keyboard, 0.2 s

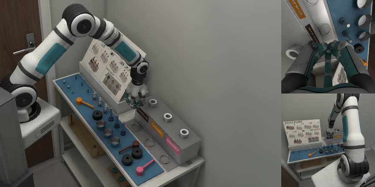R 78 1172 1310, 0 100 0, -77 0 64, 10, tips 0 -12 146, 13 -4 146, 8 11 145, -8 10 146, -12 -4 145. Base. Camera 1330, 6 64 77, 100 -9 0

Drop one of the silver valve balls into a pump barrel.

> d39 r9 s25 x10
